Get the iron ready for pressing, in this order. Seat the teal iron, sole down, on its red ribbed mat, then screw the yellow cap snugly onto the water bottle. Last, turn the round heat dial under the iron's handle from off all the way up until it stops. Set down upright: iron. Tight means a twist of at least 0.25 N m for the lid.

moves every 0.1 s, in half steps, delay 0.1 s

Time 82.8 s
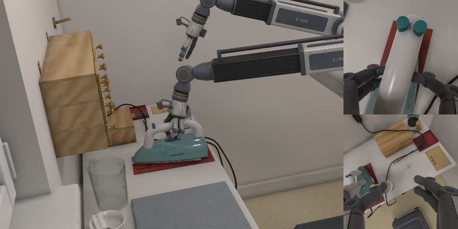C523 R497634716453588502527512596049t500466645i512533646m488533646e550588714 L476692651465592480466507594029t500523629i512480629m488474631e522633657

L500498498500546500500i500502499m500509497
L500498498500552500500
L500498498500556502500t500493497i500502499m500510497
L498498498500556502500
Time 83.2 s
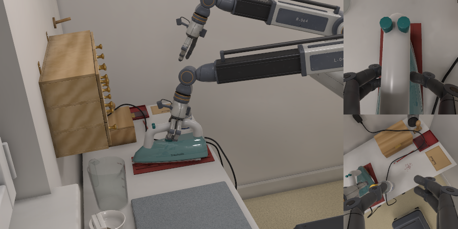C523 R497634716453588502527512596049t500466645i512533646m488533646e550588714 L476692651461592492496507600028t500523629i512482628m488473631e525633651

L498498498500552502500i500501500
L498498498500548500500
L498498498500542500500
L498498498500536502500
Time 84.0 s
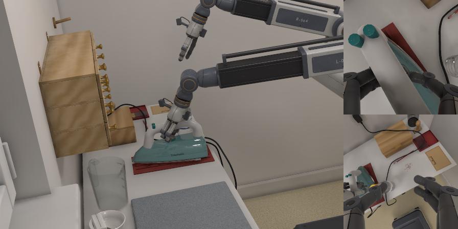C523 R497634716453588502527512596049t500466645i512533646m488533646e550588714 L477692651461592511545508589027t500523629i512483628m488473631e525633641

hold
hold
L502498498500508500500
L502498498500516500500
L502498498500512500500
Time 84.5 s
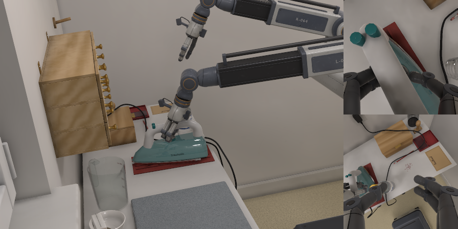C523 R497634716453588502527512596049t500466645i512533646m488533646e550588714 L477692651462592511545508589027t500522629i512483628m488473631e525633642

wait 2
Lt500494497i500501500m500509497
Lt500498499i500501500m500503499
Lt500501500i500499500m500499500
Lt500502500i500497500m500498500
Lt500504500i500495500m500496500
Lt500505500i500495500m500495500
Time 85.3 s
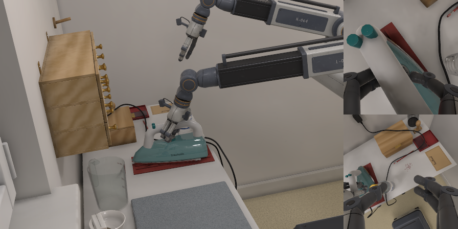C523 R497635716453588502527512596049t500466645i512533646m488533646e550588714 L477692651462592513549508587029t500523629i512483628m488473631e525633640

Lt500508501i500489501m500494502
Li500490502m500498500
Lt500504500i500492502m500500499
hold
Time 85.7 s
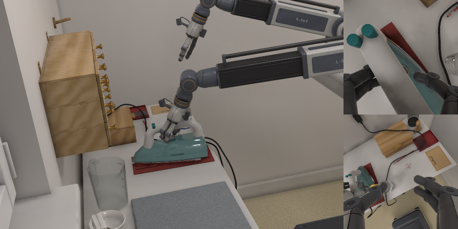C523 R497634716453588502527512596049t500466645i512533646m488533646e550588714 L477692651462592513550508587044t500531630i512473629m488467632e525633640

hold
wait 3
L502496500500498500500
L504492498502482500500
L504486496502462500500
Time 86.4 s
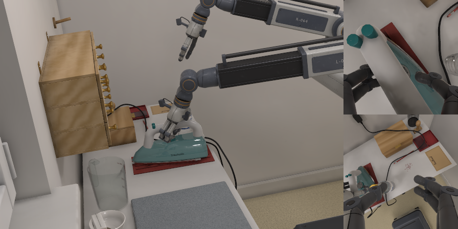C523 R497634716453588502527512596049t500466645i512533646m488533646e550588714 L477692651462592513549508587047t500533629i512469630m488468631e525633640

L504478498500450498500
L502472500500448498500
L500466500500452500500
L502458500498460500500
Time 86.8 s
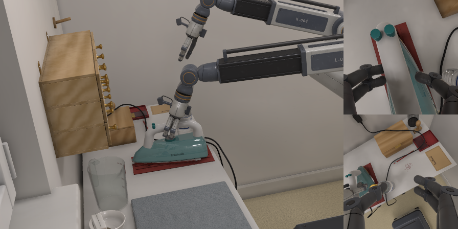C523 R497635716453588502527512596049t500466645i512533646m488533646e550588714 L477688650461592501518507598047t500533629i512469630m488468631e526630646

L502444500498474500500
L502432500500486500500
L502420498
L509410495504500502500
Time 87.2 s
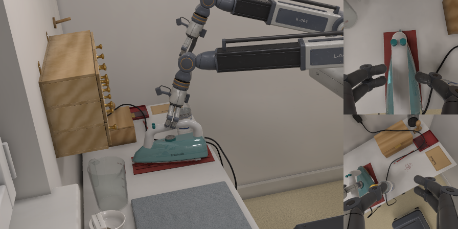C523 R497635716453588502527512596049t500466645i512533646m488533646e550588714 L477677650461592492496507600047t500533629i512469630m488468631e525620651

L523408486507504507500
L540414478509506509500
L549428473509506509500
L551444471509504507500
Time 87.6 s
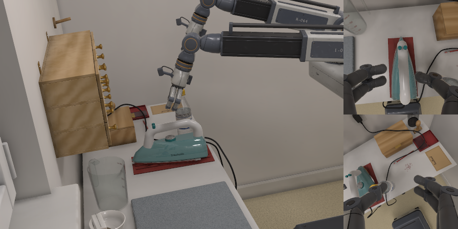C523 R497635716453588502527512596049t500466645i512533646m488533646e550588714 L481658648458590497498502600047t500533629i512469630m488468631e532605646

L544460476508504505500
L534470483506504505500
L519482490
hold
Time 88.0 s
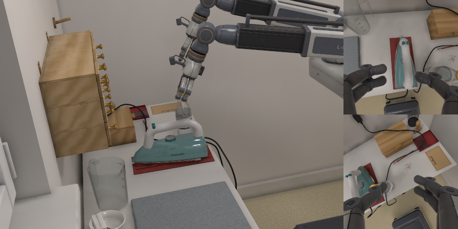C523 R497634716453588502527512596049t500466645i512533646m488533646e550588714 L490649643453588504501497600047t500533629i512469630m488468631e543599638

hold
hold
hold
hold
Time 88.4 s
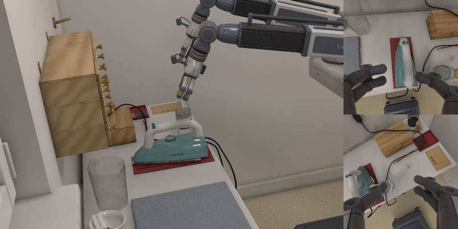C523 R497634716453588502527512596049t500466645i512533646m488533646e550588714 L491649642453588504501496600047t500533629i512469630m488468631e544598638

hold
hold
hold
hold
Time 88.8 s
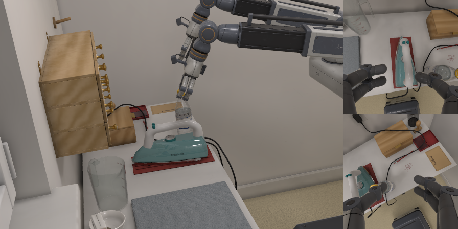C523 R497634716453588502527512596049t500466645i512533646m488533646e550588714 L491649642453588504501496600047t500533629i512469630m488468631e544598638

hold
hold
hold
hold
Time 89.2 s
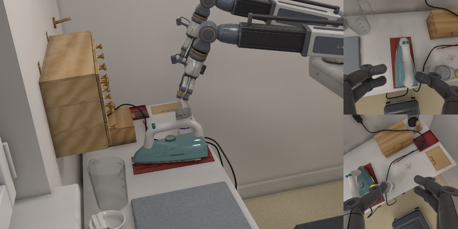C523 R497634716453588502527512596049t500466645i512533646m488533646e550588714 L491649642453588504501496600047t500533629i512469630m488468631e544598638

hold
hold
hold
hold
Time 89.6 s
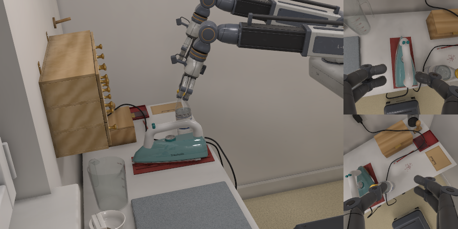C523 R497634716453588502527512596049t500466645i512533646m488533646e550588714 L491649642453588504501496600047t500533629i512469630m488468631e544598638

done
